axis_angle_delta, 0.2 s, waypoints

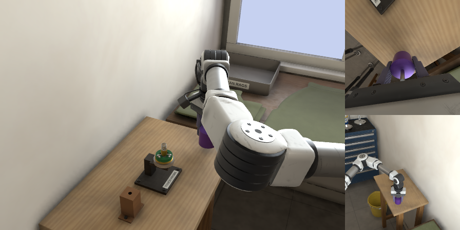R 692 -75 899, 0 0 -100, 93 -37 0, 51. Camera 418 646 1451, 40 -74 -53, -88 -48 1

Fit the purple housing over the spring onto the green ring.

position: 0.5 1.8 4.2; rotation: 0.00 0.00 1.00 8.5; gripper: 4.4
